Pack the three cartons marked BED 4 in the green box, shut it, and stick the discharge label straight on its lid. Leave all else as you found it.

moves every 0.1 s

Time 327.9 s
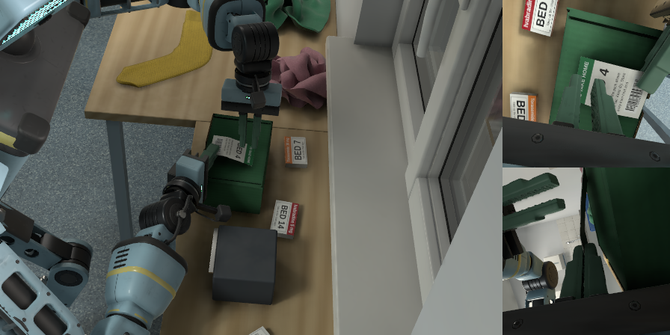C546 R501745496538508592497600492000e457743372 L518742495500597476401504513012e481697576

R502500499 L500520499
R503499499 L500515500e500504499
R504500499 L501514500e499503501
L501512500500500500500
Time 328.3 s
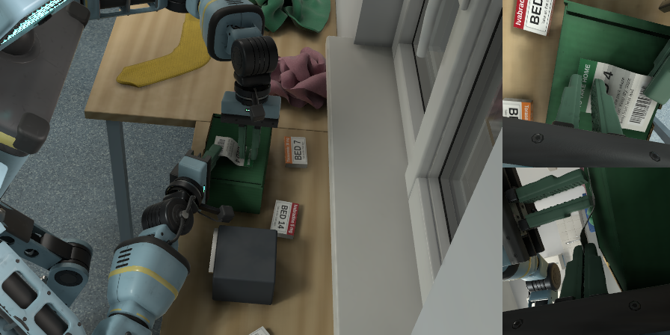C546 R502745495538509592497600492000e458742372 L518749495500597475401504513013e481700576

R501500500 L500508500
hold
hold
R500500501500500500510
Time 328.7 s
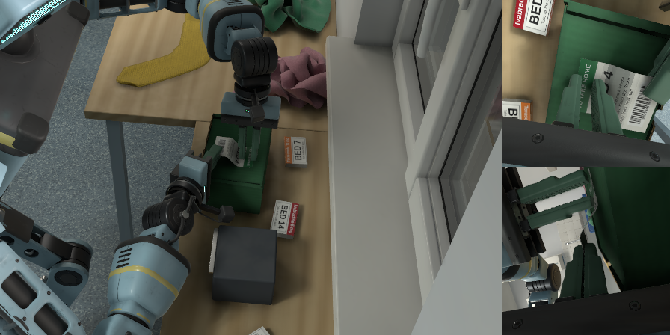C546 R502745495538509592497600492001e458742372 L518749495501597475401504513013e481700576

R500500501500500500509
hold
hold
R496500498
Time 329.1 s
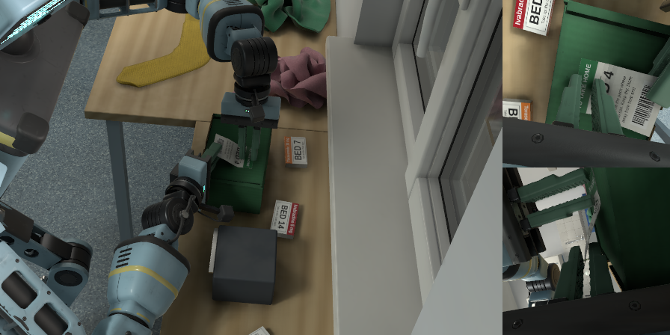C546 R502745496538509592497600492009e458742372 L518749495501597475401504513013e481700576

R485499492
R479497483
R481492474
R485490469e486485468
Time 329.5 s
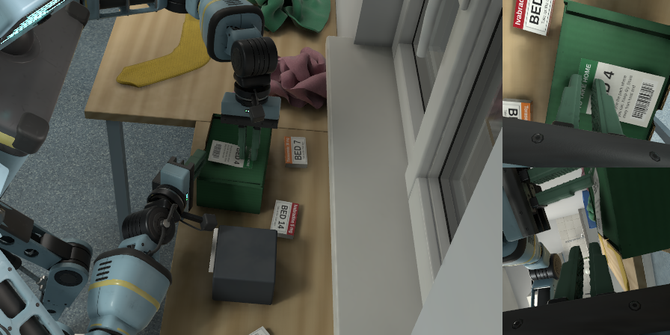C546 R493742487539509592497600492009e452742364 L518749495501597475401504513013e481700576

R491489468
R496491476 L500502500
L499496501
R500499499 L491491502
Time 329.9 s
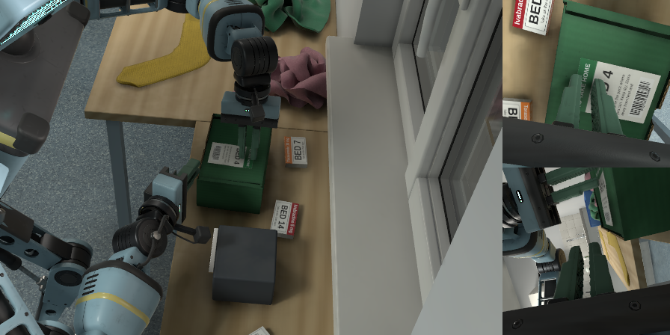C546 R492739479539509592496600492009e448736355 L518749495500597476401504513012e481700576

L478488503
L477492503
L488496502
hold
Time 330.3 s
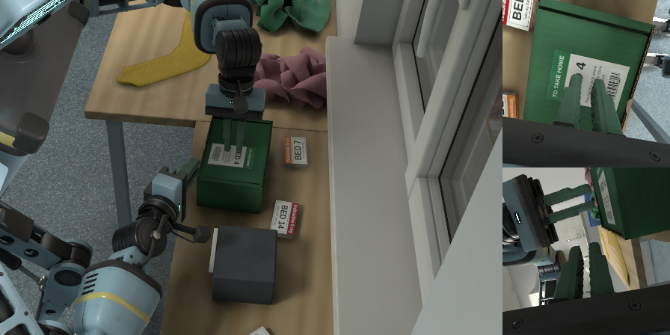C546 R492739479538509592497600492009e448736355 L511745496501597476401504513012e479699580

hold
hold
R498491493500500500540 L498504498500501502510
R497482485500500500540 L497508496500501503500
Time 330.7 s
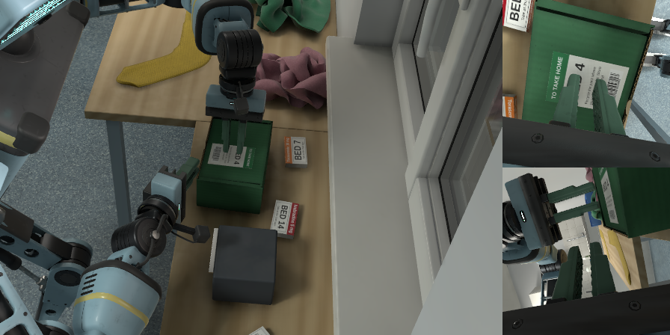C546 R491737477538509592496600492018e448735354 L510746496498597476401502514022e479699579

R498477480500500500540 L498512497500501502500
R497476480500499500540 L500514499
R497479483500499500530 L500510500500500499500
R498484487 L500506500500500497500
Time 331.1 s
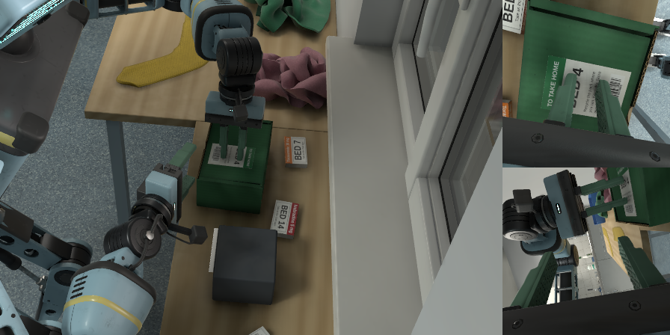C546 R490727469538509592496600492070e446725345 L510749495499597475401503514022e479701579

R500491493 L500505500500500497500
L500504500500500498500
L499499500
L499494498500500499500
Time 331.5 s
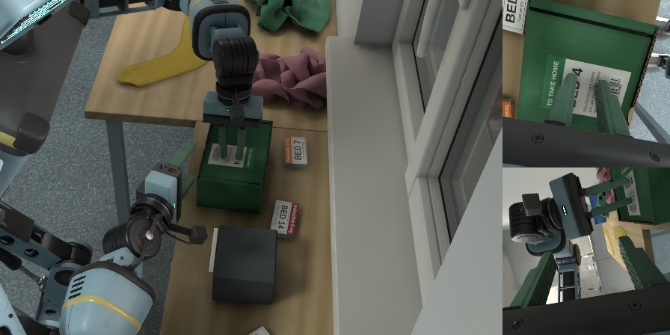C546 R490726468538509592496600492070e446722344 L510749495502597475401505514022e479701579

L498492490e505493494
L497496484
L499506488
L501512496
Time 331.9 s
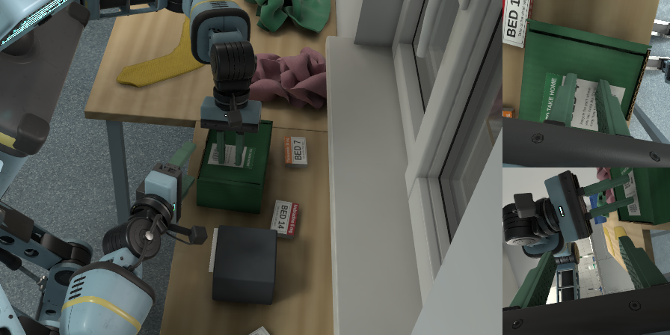C546 R490726467538509592496600492070e446722344 L509749490502597475401506514022e481700576

L500509500500500502500
L500506500500500503500
L500505500501500504500
L500504500501500503500
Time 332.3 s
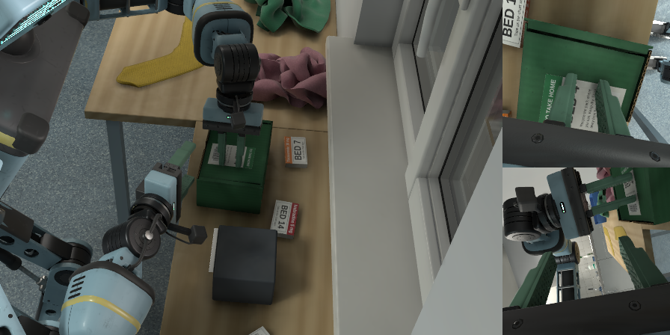C546 R490726468538509592496600492070e446722344 L510749490499597476401502514022e481701575

L500499502
R500500500 L500494506500500501500
L502492520
L504496531
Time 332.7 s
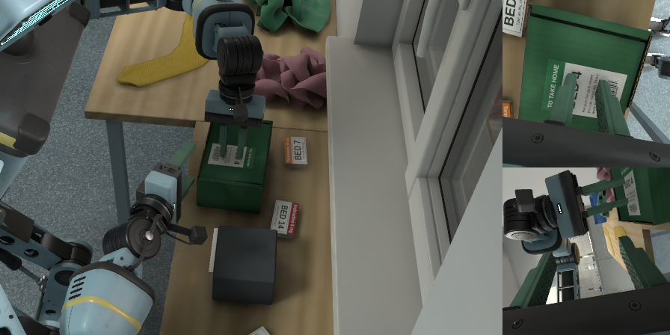C546 R490726467538509592496600492070e446722344 L510747496498597476401501514022e480700578

L503506524
L502512508
L501509500500500499500
L500505499500500498500
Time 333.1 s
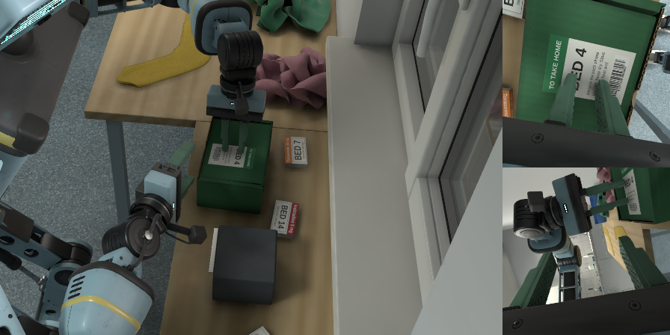C546 R490726468538509592497600492070e446722344 L511749500499597476401503514022e477701582

L500505500500500497500
L500503500500500497500
L500493500e500494501
L500481502e500488502
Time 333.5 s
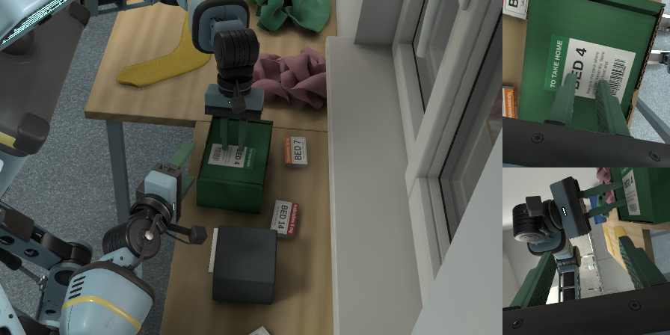C546 R490726468538509592496600492070e446722344 L511748500502597476401506514022e476700583

L498469508e496484508
L496464516
L496463520
L496465520
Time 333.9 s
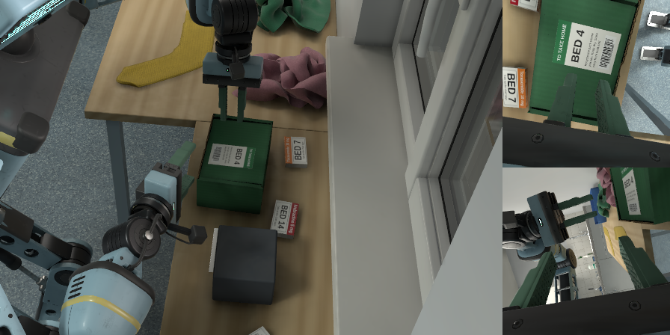C546 R490726468538509592496600492070e446722344 L510732507503597475401506514022e473693587

L497471517
L497480512
L498489506
hold
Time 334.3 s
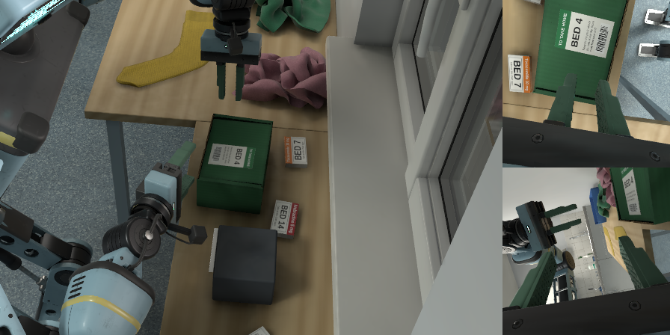C546 R490726468538509592496600492070e446722344 L508724512502597475401506514022e471689591

hold
hold
hold
hold
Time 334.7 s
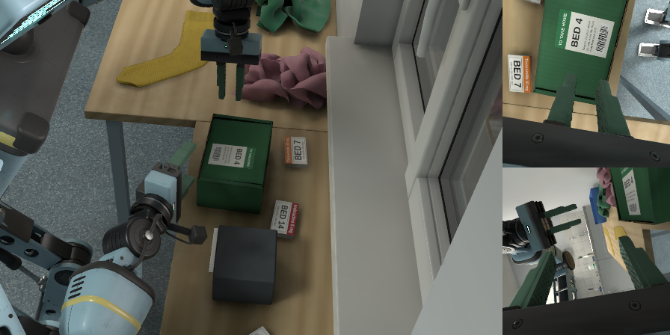C546 R490726468538509592496600492070e446722344 L508724512502597475401506514022e471689590

hold
hold
hold
hold
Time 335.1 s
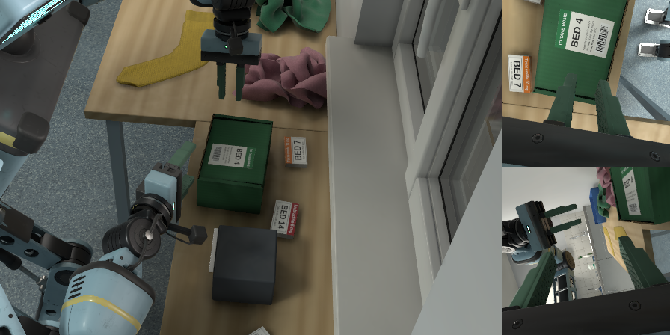C546 R490726468538509592496600492070e446722344 L508724512502597475401506514022e471689590

done
